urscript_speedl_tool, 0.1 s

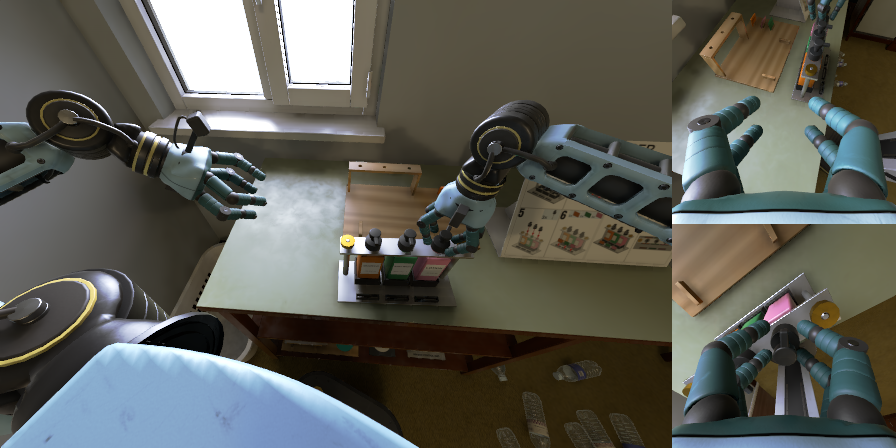R 213 369 267, -1 100 0, 81 1 -59, 27, tips 19 -22 131, 19 21 131, -19 21 131, -19 -22 131. L -148 282 304, 75 64 16, 22 -1 -98, 49, tips 18 33 131, 19 -32 131, -19 -33 131, -19 33 131. Base. Camera 533, 0 77 64, 100 0 0

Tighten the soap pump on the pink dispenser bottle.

speedl(in_tool([-0.003, -0.002, 0.003, 0.00, 0.00, 0.00]), a=5) # right
rq_move(193) # right
set_thumb([0.000, 0.000, 0.000]) # right
set_index([0.000, 0.000, 0.000]) # right
set_middle([0.000, 0.000, 0.000]) # right
set_ring([0.000, 0.000, 0.000]) # right
speedl(in_tool([0.000, 0.000, 0.000, 0.00, 0.00, 0.00]), a=5) # left
rq_move(140) # left
set_thumb([0.000, 0.000, 0.000]) # left
set_index([0.000, 0.000, 0.000]) # left
set_middle([0.000, 0.000, 0.000]) # left
set_ring([0.000, 0.000, 0.000]) # left
set_base([0.000, 0.000, 0.00])
